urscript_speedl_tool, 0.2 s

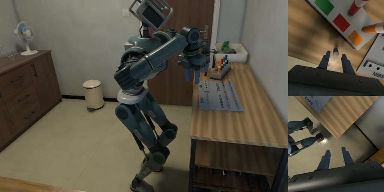R 200 374 870, 13 99 12, 70 -1 -71, 36. L 487 626 1667, 9 100 -1, -7 0 -100, 36. Base. Camera 1486, -2 45 89, 100 5 0

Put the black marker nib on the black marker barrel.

speedl(in_tool([0.000, 0.000, 0.000, 0.00, 0.00, 0.00]), a=5) # right
rq_move(171) # right
speedl(in_tool([-0.040, 0.079, -0.217, 0.01, 0.00, -0.04]), a=5) # left
rq_move(171) # left
set_base([0.000, 0.000, 0.00])
